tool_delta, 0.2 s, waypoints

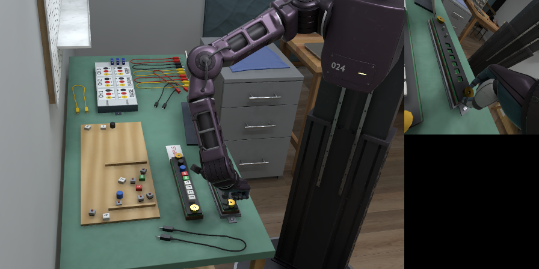R 144 851 976, 0 100 0, 65 0 76, 12, tips 12 22 105, 12 57 106, 6 36 62, -8 33 55, -18 33 50. Base. Camera 896, 4 54 84, 100 -7 0

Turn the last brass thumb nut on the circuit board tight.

R500500500500500520488t501506498i501493498m500501499l500500499 B500500500
